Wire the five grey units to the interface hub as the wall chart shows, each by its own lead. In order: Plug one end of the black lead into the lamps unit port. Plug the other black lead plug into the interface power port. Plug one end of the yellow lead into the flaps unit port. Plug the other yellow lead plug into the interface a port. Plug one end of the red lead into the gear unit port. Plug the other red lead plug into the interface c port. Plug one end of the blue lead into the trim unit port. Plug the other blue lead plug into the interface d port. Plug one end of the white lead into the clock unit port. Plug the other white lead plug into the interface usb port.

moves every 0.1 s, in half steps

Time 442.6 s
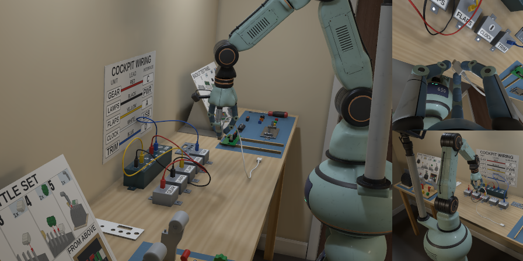C516 R526611641504599514527485595021t500477647i515507647m485507647e592493627

R442512581539500489500
R436516573539500489500
R435518565539500491500
R439522557541498490500
R443526546539498489500
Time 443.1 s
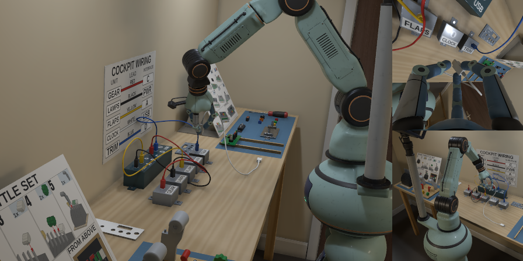C516 R510615660513588546523452584021t500477647i515507647m485507647e572505627

R454532536537500490500
R465540527531500492500
R483554516520498496500
R494564507510498498500
R499562503
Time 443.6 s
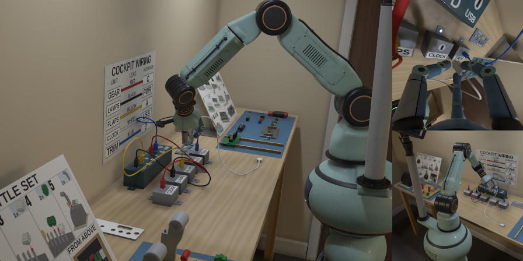C516 R504628665518577562520436574021t500477647i515507647m485507647e556519626

R500552500
R500538500
R500524500
R500512500
R500506500
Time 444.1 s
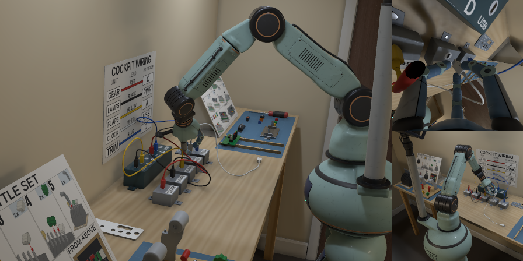C516 R503636665517576562520436574021t500477647i515507647m485507647e552524625

hold
hold
hold
hold
hold
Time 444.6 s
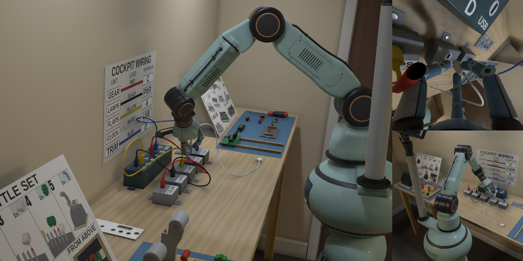C516 R503636665517577562520436574021t500477647i515507647m485507647e552525625

hold
hold
hold
hold
hold
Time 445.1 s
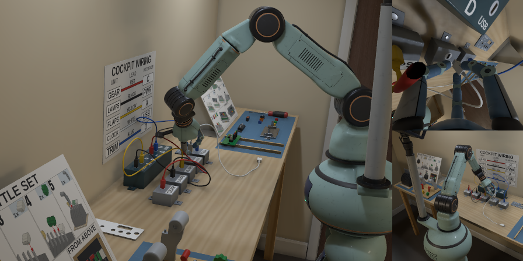C516 R503636665517577562520436574021t500477647i515507647m485507647e552525625

hold
hold
hold
hold
hold
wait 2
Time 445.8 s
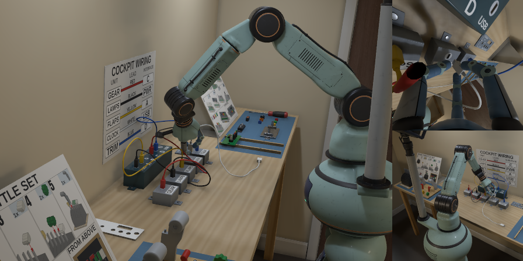C516 R503636665517577562520436574021t500477647i515507647m485507647e552525625

R499512498492502501500
R496520495484502502500
R497518497
R500512500496500501500
R505508502
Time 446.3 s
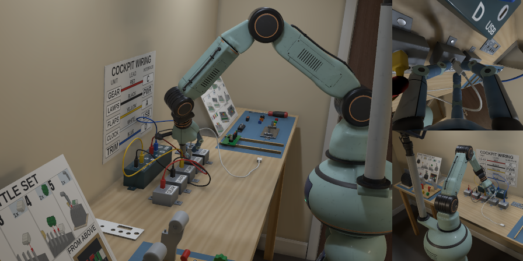C516 R503640664517581556522442578021t500477647i515507647m485507647e552525627

R506506504
R503506503
R500506500
hold
hold
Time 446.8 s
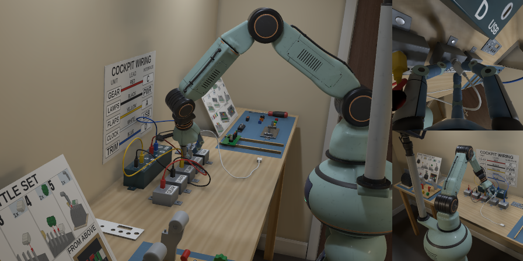C516 R504641665517581556522442578022t500477647i515508647m486508647e552525627

hold
R501502502484500502500
R501500502470500506500
R501496504465500510500
R501496504465500510500
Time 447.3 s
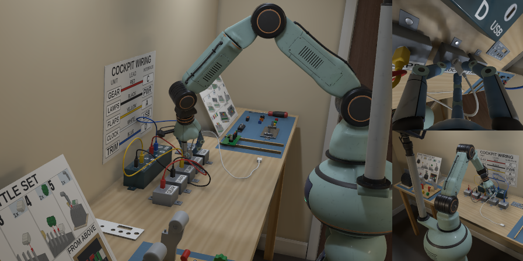C516 R504640665513590542524456587022t500477647i515509647m486508647e555521632

R499498503465500510500
R499498503463502510500
R501498504462502509500
R501498504464500508500
R500500504465500510500
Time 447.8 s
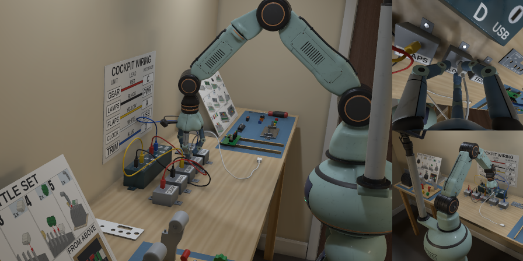C516 R504640665506599513527486595022t500477647i515508647m486508647e561517641

R500500504467500509500
R499500503479500506500
R500504500
R501504502
R501504504
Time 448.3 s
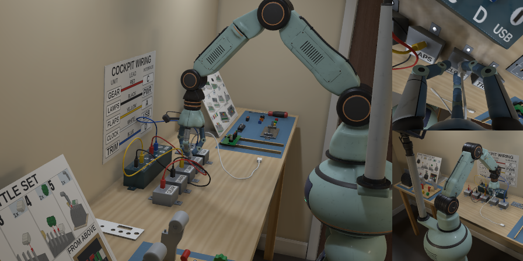C516 R504640665500600495527505596022t500477647i515508647m486507647e562517646

R501504504
R501504502
hold
hold
Ri486492493m516492491
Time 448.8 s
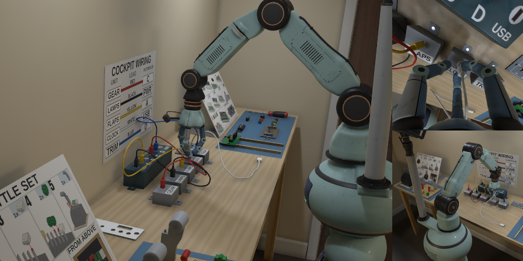C516 R504640666500600495527505596021t500477647i515508647m486507647e562517647

Ri485492491
hold
Ri484497493m514498494
hold
hold
